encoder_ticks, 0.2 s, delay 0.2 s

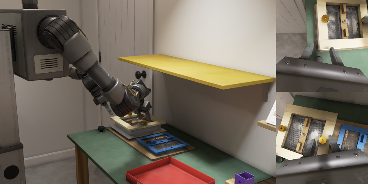R joints 36 12 -48 79 -39 -59 -112, 612 -57 876, 50 19 -85, 35 -94 0, 44. L joints 36 32 -60 102 -49 -55 -88, 525 155 876, 48 -19 -86, -37 -93 0, 54. Torso joints 879. Base. Camera -462 -1445 1456, 58 78 -24, 80 -60 0
2457,2182,1501,2943,1603,1378,769,44,2457,2417,1364,3203,1489,1427,1047,54,879,0,0,2048

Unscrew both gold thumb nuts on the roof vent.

2457,2182,1501,2944,1603,1378,769,44,2544,2300,1359,2979,1543,1455,1008,54,879,0,0,2048
